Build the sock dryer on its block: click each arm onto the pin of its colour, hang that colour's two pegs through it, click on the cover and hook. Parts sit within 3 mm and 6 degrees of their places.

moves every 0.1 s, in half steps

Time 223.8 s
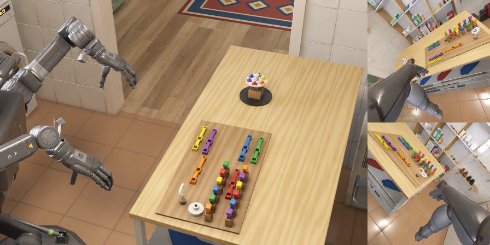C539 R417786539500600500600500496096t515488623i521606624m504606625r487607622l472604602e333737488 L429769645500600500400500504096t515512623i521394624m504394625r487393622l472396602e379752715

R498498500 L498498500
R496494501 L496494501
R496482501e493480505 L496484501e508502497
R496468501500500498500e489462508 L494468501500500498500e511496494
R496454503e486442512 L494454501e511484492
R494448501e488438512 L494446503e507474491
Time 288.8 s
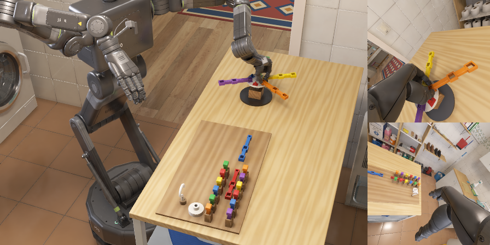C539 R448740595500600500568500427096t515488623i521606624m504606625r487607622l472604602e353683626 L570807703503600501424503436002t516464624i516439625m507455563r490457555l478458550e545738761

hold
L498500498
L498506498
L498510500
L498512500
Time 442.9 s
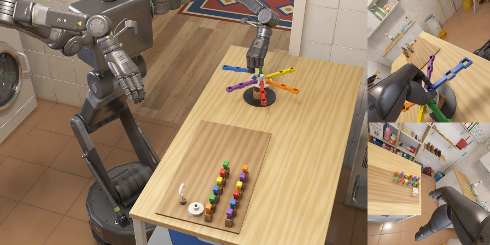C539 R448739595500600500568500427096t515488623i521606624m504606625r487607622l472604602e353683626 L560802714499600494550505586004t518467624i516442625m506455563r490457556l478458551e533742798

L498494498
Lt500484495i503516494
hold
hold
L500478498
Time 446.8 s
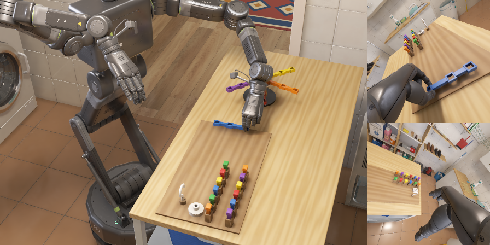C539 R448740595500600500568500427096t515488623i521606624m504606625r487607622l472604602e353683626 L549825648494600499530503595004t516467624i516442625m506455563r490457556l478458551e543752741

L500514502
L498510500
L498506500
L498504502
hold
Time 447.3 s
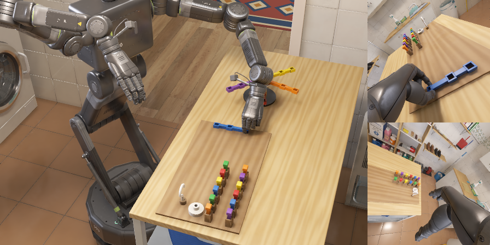C539 R448740595500600500568500427096t515488623i521606624m504606625r487607622l472604602e353683626 L549827648494600499531503595004t516467624i516442625m506455563r490457556l478458551e543754741

hold
hold
Lt500488496i501512496
L498496502t500496499i500504499
L498492502t500501500i500499500
L500488500
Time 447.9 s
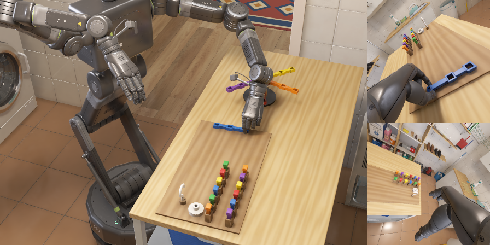C539 R448740595500600500568500427096t515488623i521606624m504606625r487607622l472604602e353683626 L549827648494600499531503595006t516468624i516440626m506455563r490457556l478458551e543754741

L502480500506500509500t500502500i500499500
L506476499509502519500t500502500i500498500
L508480499512502522500t500506500i500494500m500500502r500501501l500501501
L506490499509502519500i500493500m500499504r500501502l500500503
L502496500506502511500i499495500m500501505r500502506l500501504
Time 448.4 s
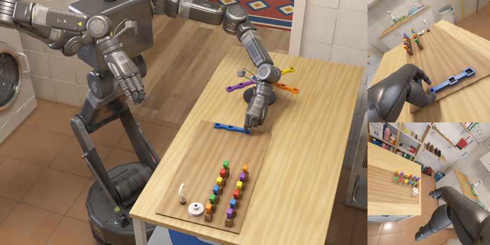C539 R448740595500600500568500427096t515488623i521606624m504606625r487607622l472604602e353683626 L550823648481598506531500595015t516474624i516433626m506454566r490458558l478458553e542755736

Lt499501500m500502507r500501504l501502506
Lr500503504
Lm500501504r500502503l500500502
Lm500500502r500501503l500500502
L500504500t500495500i500505500m500500503r500499503l501501502
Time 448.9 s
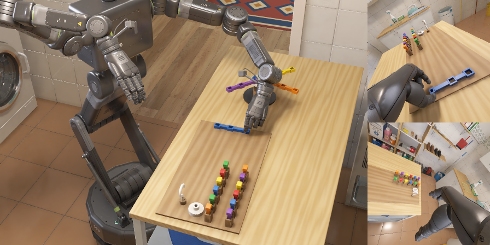C539 R448740595500600500568500427096t515488623i521606624m504606625r487607622l472604602e353683626 L550823648480598507532500595015t515475624i515432626m506457572r490461564l478460558e542755735

L502514500
L502520502500500498500t500495500i500506500
L502518502t500496500i500506500
L500510502t500496500i501506500
Lt500496500i501506500
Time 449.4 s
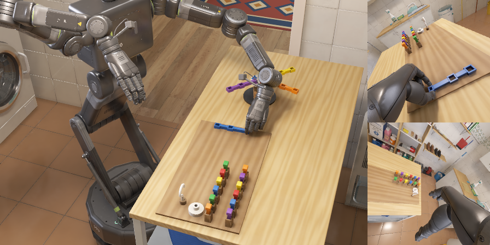C539 R448740595500600500568500427096t515488623i521606624m504606625r487607622l472604602e353683626 L550827647481598507532500595005t515468625i516440626m506457575r490460566l479461560e541757734

Lt500496499i501505498m500500499
Lt501489496i502512495m500500497r500499498l500500498
Lt502482493i503518492r500500497
Lt502480493i503519493m500500497l501500497
L498488502i503519493m500500497r500500497
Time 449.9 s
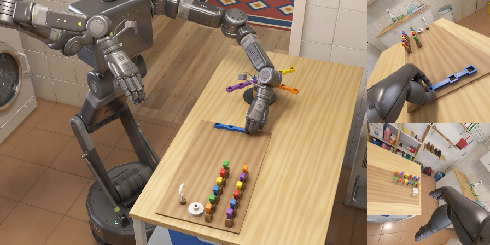C539 R448740595500600500568500427096t515488623i521606624m504606625r487607622l472604602e353683626 L550827647481598507532500595003t515467624i516442625m506457571r491460563l479461557e541757734

L498468502m500500497r500500497l501499497e507478505
L500446510m500500497e511464518
L504428524m500500497r499500497l500500498e515456532
L508418549500504502500m500500497l500500498e517456552
L515416577500508502500m500500497r500499497l500500498
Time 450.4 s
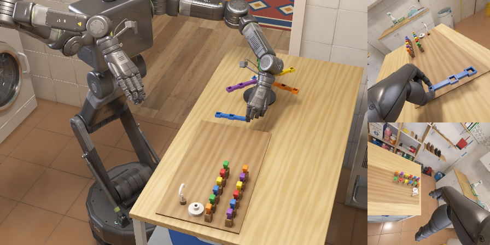C539 R448740595500600500568500427096t515488623i521606624m504606625r487607622l472604602e353683626 L551815651481598507532500595003t515467624i516442625m506456567r490460559l479461554e543750740

L519420602500512502500
L522426620502514502500m500500497l500499498
L524434632503516504500
L525440638503518504500m500499498r499499499e494474598
L524446636503518504500e490476589
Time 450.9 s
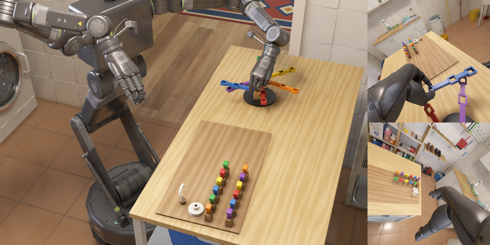C539 R448740595500600500568500427096t515488623i521606624m504606625r487607622l472604602e353683626 L557798682481598510544500590003t515467624i516442625m507456563r490459557l479459551e545743763

L521452630502516502500r499499499l500499499e486478585
L520462620502514502500
L518474611502512502500
L515492593502510502500
L512516573502508502500
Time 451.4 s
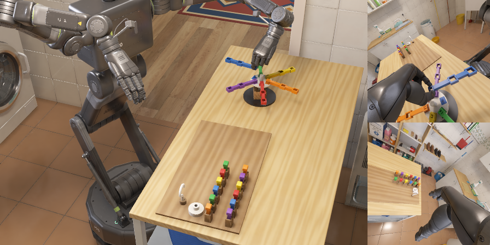C539 R448739595500600500568500427096t515488623i521606624m504606625r487607622l472604602e353683626 L562792708481597513553499585004t515467624i516442625m507455563r490458556l478458551e541740780

L508534549
L504536524
L501528508
L500514500
hold
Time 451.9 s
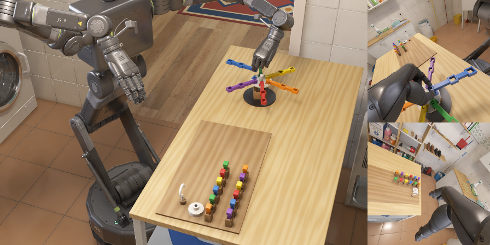C539 R448740595500600500568500427096t515488623i521606624m504606625r487607622l472604602e353683626 L563799713480597514554499584004t515467624i516442625m507455563r490458556l478458551e540742783

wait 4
L498498498
L495498497
hold
hold
hold
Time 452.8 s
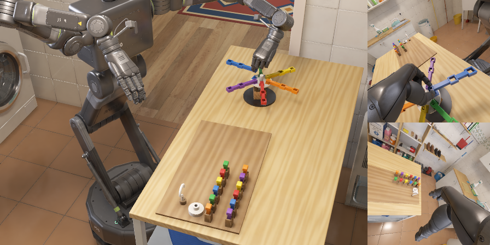C539 R448740595500600500568500427096t515488623i521606624m504606625r487607622l472604602e353683626 L563799712481597514554499584004t515467624i516442625m507455563r490458556l478458551e540742783

L500508500501498506500
L500518500502496510500
L500524498
L498520498
L498516498
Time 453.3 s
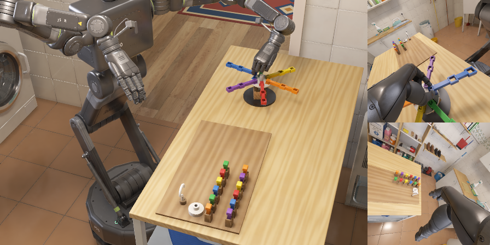C539 R448740595500600500568500427096t515488623i521606624m504606625r487607622l472604602e353683626 L563803712476596514552501585004t515467624i516442625m507455563r490458556l478458551e541743781

L498514500
L498514500
L498514500t503480493r500499500
L494514503497498496500
L493512505495498493500
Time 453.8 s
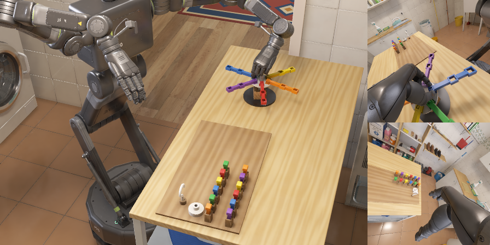C539 R448740595500600500568500427096t515488623i521606624m504606625r487607622l472604602e353683626 L562807712477596513552501586004t515467624i516442625m507455563r490457556l478458551e541744781

L491510508492498491500
L493508505
L495508505497500496500
L496508503
hold
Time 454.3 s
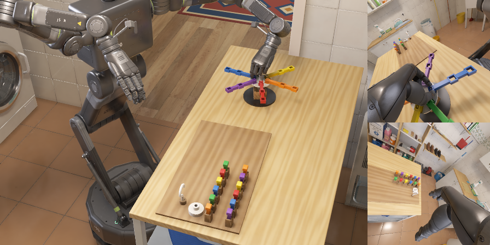C539 R448739595500600500568500427096t515488623i521606624m504606625r487607622l472604602e353683626 L562807713481598509551502586003t516467624i516442625m507455563r490457556l478458551e539744785

hold
L498502500500502500500
L500496500500504500500
L500494500
L500492500
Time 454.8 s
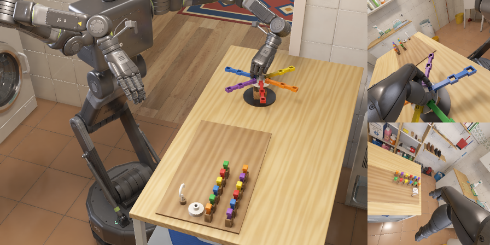C539 R448740595500600500568500427096t515488623i521606624m504606625r487607622l472604602e353683626 L562807713481598510553502585004t516467624i516442626m507455563r490457556l478458551e539744785

hold
hold
L496500499
L498504498e502494498
L498506498
